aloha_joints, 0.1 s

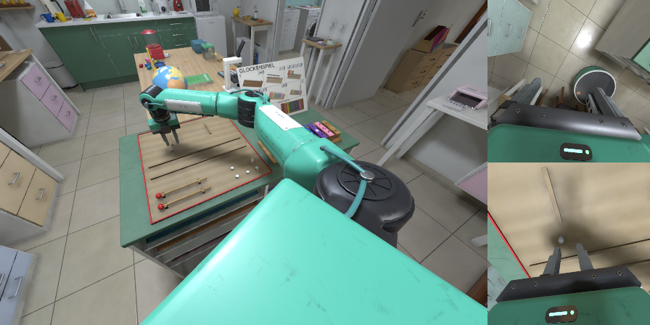R joints 80 30 -81 63 -100 90 55, 747 -253 68, -1 -1 -100, -39 -92 1, 32. L joints -6 115 18 114 117 -90 29, 442 447 318, 0 0 -100, 0 -100 0, 110. Torso joints 568. Base. Head -46 48. Camera 110 -55 577, 46 -48 -75, -72 -69 0
[-0.101, 2.000, 0.320, 1.989, 2.042, -1.574, 0.512, 1.00, 1.388, 0.523, -1.411, 1.097, -1.746, 1.566, 0.964, 0.29, 0.568, 0.000, 0.000, 0.000, -0.808, 0.840]

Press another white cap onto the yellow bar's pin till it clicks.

[-0.101, 2.000, 0.321, 1.990, 2.043, -1.574, 0.513, 1.00, 1.375, 0.475, -1.417, 1.034, -1.760, 1.538, 0.951, 0.29, 0.568, 0.000, 0.000, 0.000, -0.808, 0.840]
